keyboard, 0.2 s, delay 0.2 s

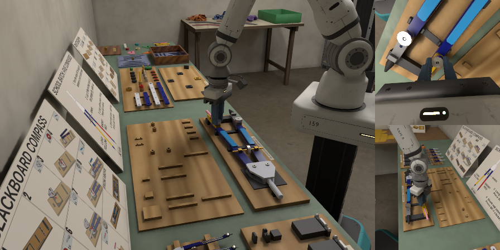R 95 460 979, 0 100 0, -56 0 -83, 23. Base. Camera 511, -1 44 90, 100 1 0

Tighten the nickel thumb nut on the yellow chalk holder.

> e24 x23
